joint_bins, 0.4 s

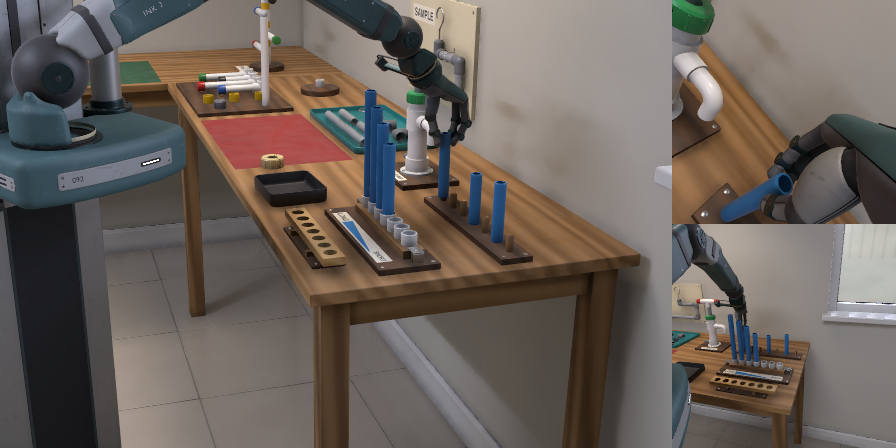R joints -70 55 66 22 0, 294 700 938, 0 0 -100, 34 94 0, 14, tips 16 31 124, 24 61 125, 6 59 125. Torso joints 652. Base. Camera 1358 -743 1408, -64 68 -34, 73 69 0

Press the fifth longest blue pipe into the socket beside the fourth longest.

132 102 138 145 128 0 127 129 128 128 127 128 128 127 128 128 128 128 128
